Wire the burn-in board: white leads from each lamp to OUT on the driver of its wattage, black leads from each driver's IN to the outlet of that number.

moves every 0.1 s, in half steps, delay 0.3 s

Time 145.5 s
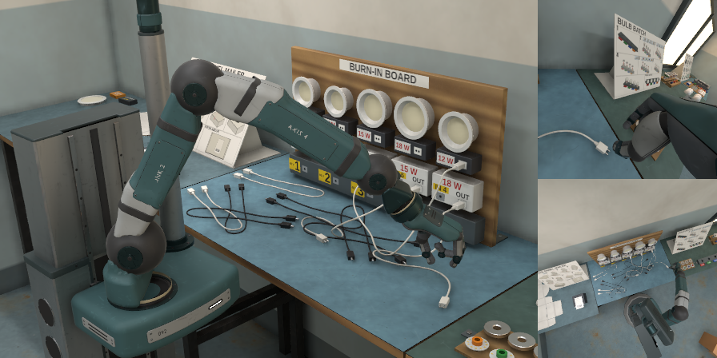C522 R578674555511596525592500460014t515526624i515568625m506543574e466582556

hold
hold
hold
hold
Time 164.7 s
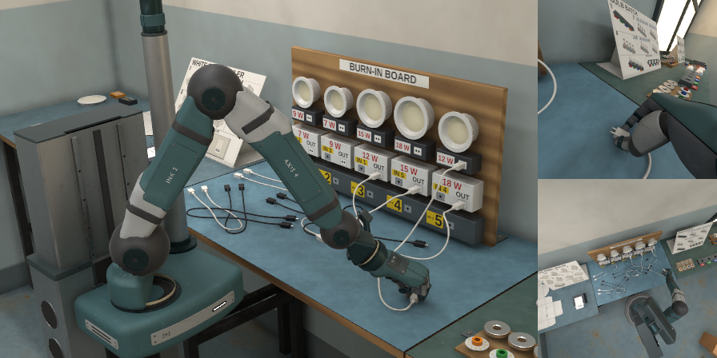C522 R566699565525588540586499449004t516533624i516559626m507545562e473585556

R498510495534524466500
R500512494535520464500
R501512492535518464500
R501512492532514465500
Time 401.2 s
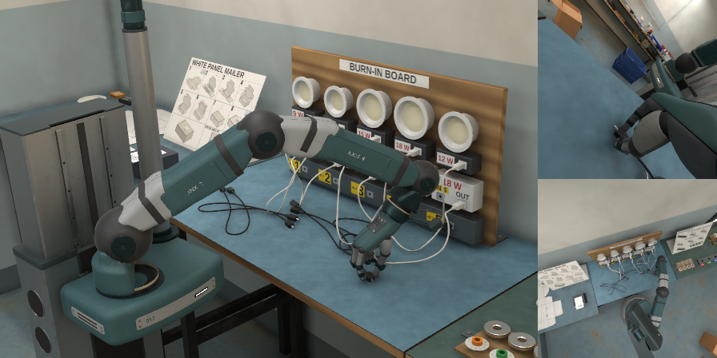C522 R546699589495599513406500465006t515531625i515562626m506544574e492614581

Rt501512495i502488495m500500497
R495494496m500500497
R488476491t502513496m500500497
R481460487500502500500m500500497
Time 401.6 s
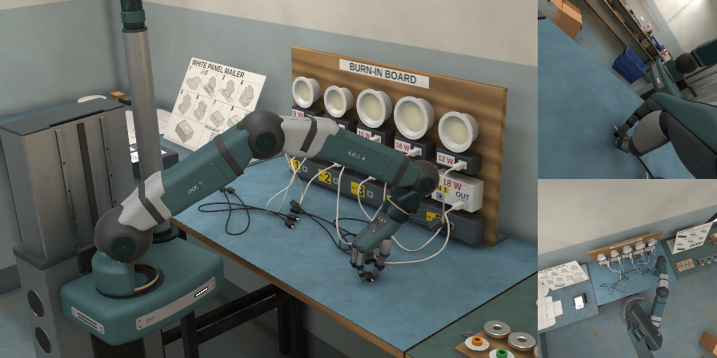C522 R546699589495599513406500465004t515532625i516560626m506544574e492614581

R480456484m500500497
R485466488500502500500
R492482493m500500497
hold
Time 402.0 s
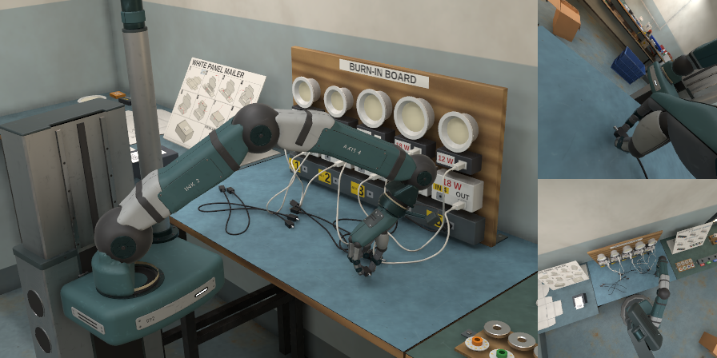C522 R543694587495599513406500466003t515533624i516559625m506544569e490610580

hold
Rm500500497
hold
hold
R500488494523476485500t502517494i502484494m500501498
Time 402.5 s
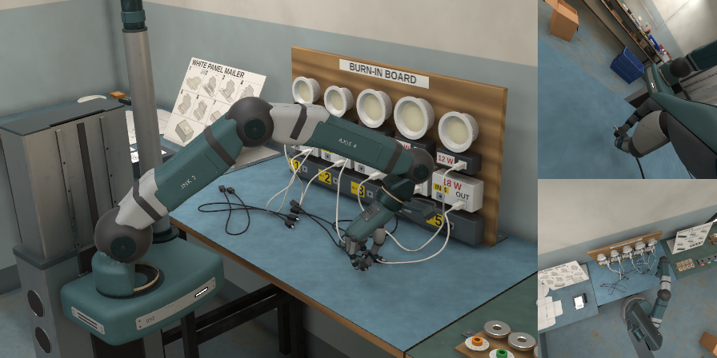C522 R542690586495599513406500467003t515533624i516559625m506544566e488607579

R500478487543448471500t502519494i503483494
R498468482548432462500
R502474484542428460500
R505478487534426459500
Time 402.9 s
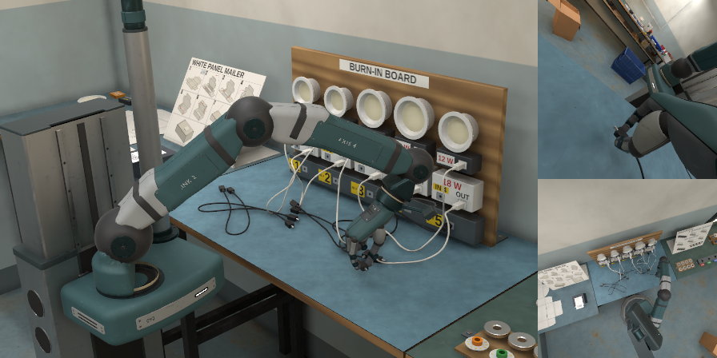C522 R542691586496599514406501466003t515533624i516559625m506544564e486605578

R502482488528424459500
R503486491520422458500
R505492491514420456500
R505496491507418458500
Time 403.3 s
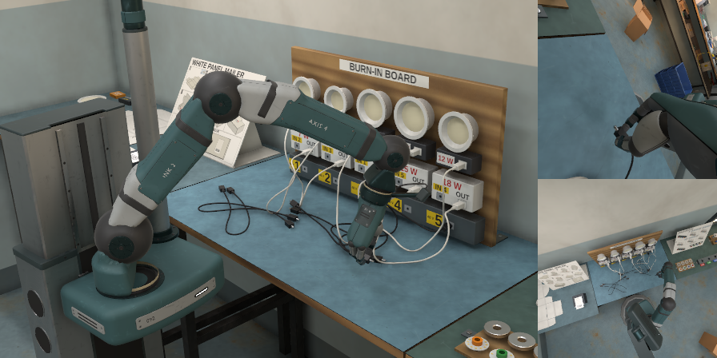C522 R543684583505587549443543430003t515534624i516559625m506545563e472591573

R505500491499418457500
R505504491493418457500
R505506493486420458500
R504510495479420458500
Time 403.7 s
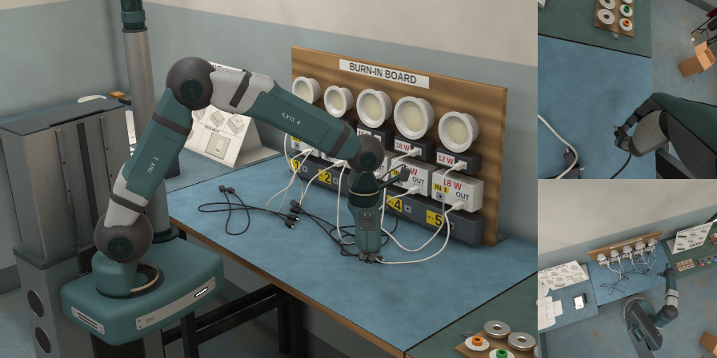C522 R544682582498580560503560420003t515534624i516559626m506545563e461584570

R504516495475422459500
R501520496468424458500
R501526498464428459500
R501538498465436463500t503517494i502482493
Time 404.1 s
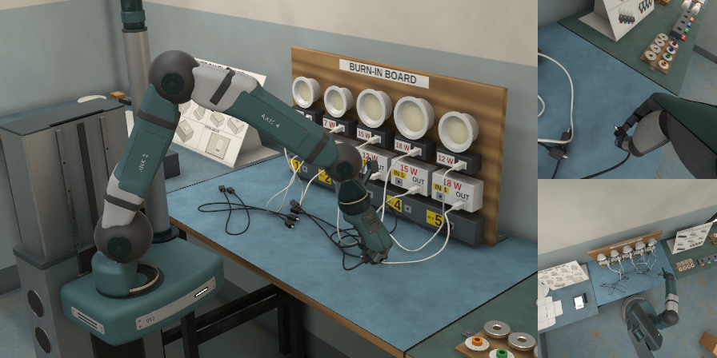C522 R545684580490586549562544435003t515534624i516560626m506545563e454580569

R498548499468450471500
R500550500481470482500
R499546502
R500528500t502515495i503484494
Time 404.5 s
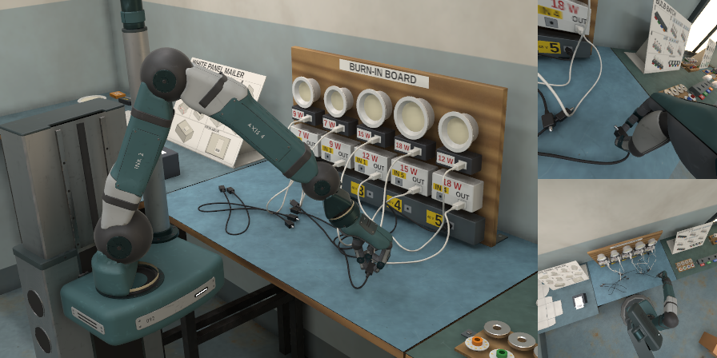C522 R545689579496596527593513466003t515534624i516560626m506545563e451579569

R498512499
R498502499500500500500
Rt501517494i503482493
hold
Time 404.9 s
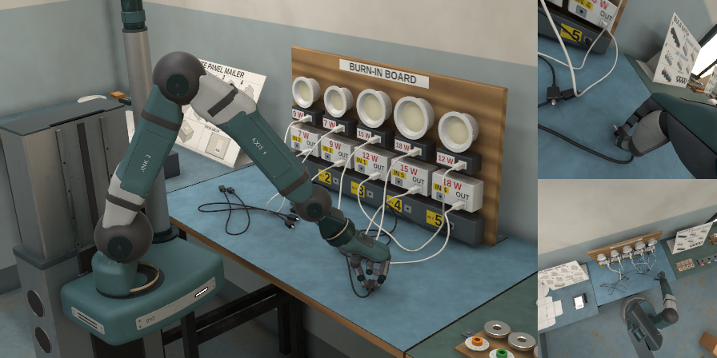C522 R546699578502599515599500483003t516534624i516559625m506545563e456581570

hold
R499502497507510498500t501514496i502485495
R497504497519526494500t501512497i502487496
R498506495529538490500t501510497i502489496
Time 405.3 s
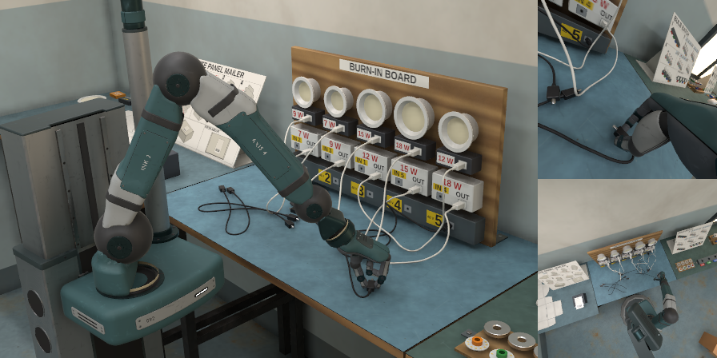C522 R545699578503599515599500483003t516534624i516559625m506545563e456581570

R498506495532540488500t501509497i502490497
R498506495533538487500t500509497i501491497
R498506495534538483500t500508498i501492498
R498506495534536478500
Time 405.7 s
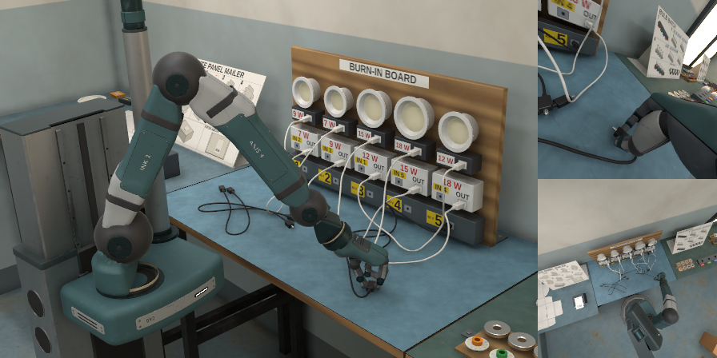C522 R545699578507597523596499472004t516534625i516559626m506545562e456581569

R500506494534534476500t501507498
R502508494533530474500i501492497
R505510493535528470500m500500501
R507510494533524468500t500507498
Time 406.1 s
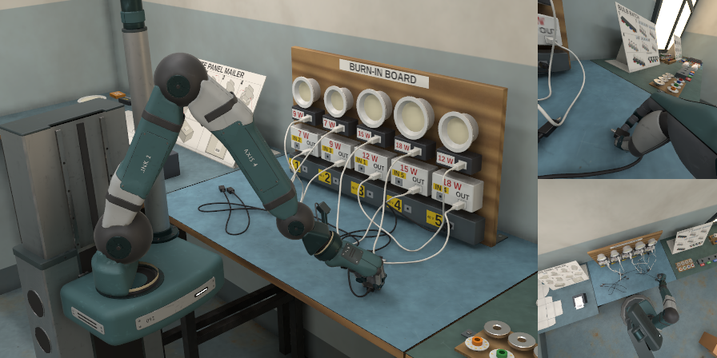C522 R546699578526588540585499447004t515533624i516560626m506545562e457582569

R511510493535522464500i501493498
R513510494533518463500
R515512493534516461500
R513508494526510469500
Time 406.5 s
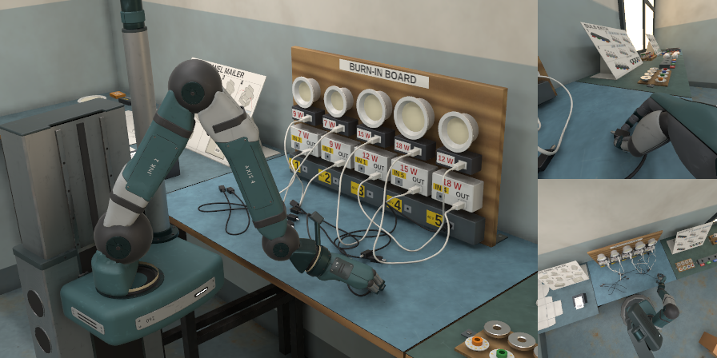C522 R547700577553566553571499430004t516533624i516559625m506545563e465586568

hold
R503502497504502495500
Rt499506498i501494498m500499501
Rt499504499i501496499m500499502
